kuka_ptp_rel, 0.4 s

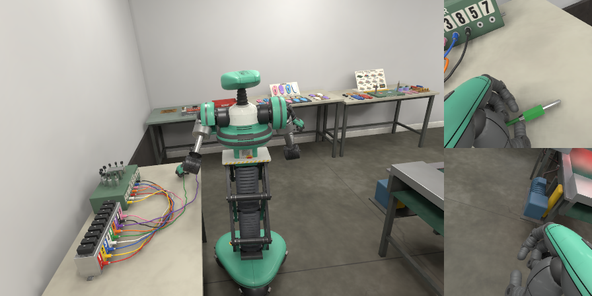R joints 3 15 15 131 -15 -114 79, 376 -406 1034, 32 9 -94, -6 -99 -12, 7, tips 18 31 106, 18 63 108, 6 43 74, -10 40 66, -22 39 60. L joints -49 16 17 126 -18 -68 112, 199 454 824, 33 4 -94, 13 -99 1, 7, tips 18 -31 106, 18 -63 108, 6 -43 74, -10 -40 66, -21 -39 60. Torso joints 373. Base. Camera -1492 62 1766, 91 5 -40, 1 -100 -9

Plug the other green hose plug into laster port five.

R: PTP_REL {A1 0.20, A2 0.05, A3 -0.15, A4 0.03, A5 -0.09, A6 -0.23, A7 -0.01}
R: GRIP(7.5)
L: PTP_REL {A1 0.97, A2 0.42, A3 -0.74, A4 -2.10, A5 -0.47, A6 0.65, A7 1.09}
L: GRIP(6.9)
SET_torso({t1 -0.8})
